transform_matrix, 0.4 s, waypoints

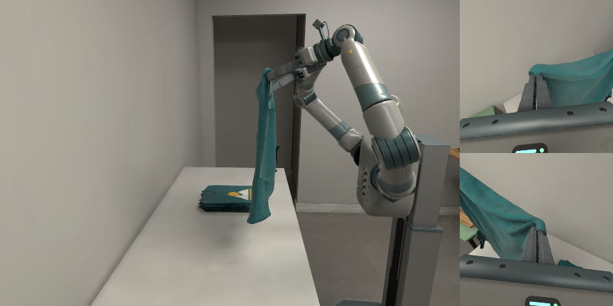R 540 -54 700, 79 41 -46, 46 -89 0, 2. L 539 330 771, 84 -36 -40, -40 -92 0, 4. Base. Camera 519 1470 819, 14 -95 -27, -99 -14 -1
right matrix: 0.409 0.462 0.787 0.540 0.213 -0.887 0.410 -0.054 0.887 0.000 -0.461 0.700; gripper: 0.002
left matrix: 0.365 -0.399 0.841 0.539 -0.161 -0.917 -0.365 0.330 0.917 -0.003 -0.399 0.771; gripper: 0.004
base: 0.000 0.000 0.000

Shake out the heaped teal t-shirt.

right matrix: 0.528 0.441 0.726 0.476 0.262 -0.897 0.355 -0.054 0.808 0.003 -0.589 0.691; gripper: 0.001
left matrix: 0.422 -0.489 0.763 0.473 -0.239 -0.873 -0.426 0.335 0.874 -0.002 -0.485 0.769; gripper: 0.000
